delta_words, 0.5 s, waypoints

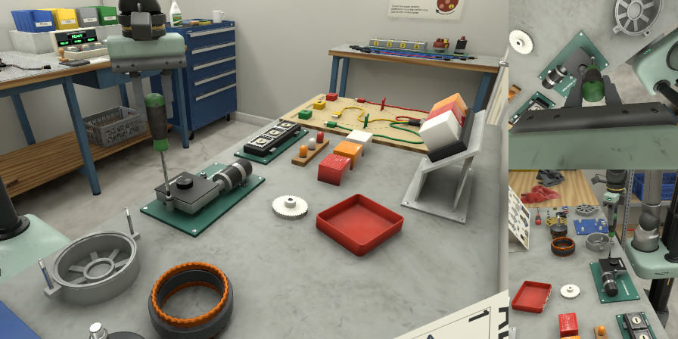R -167 190 550, 0 100 0, -94 0 -35, 31. Base. Camera 415, 0 48 88, 100 0 0

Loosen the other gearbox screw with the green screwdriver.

R right 1 down 3 ccw 42 close 9 B500500500
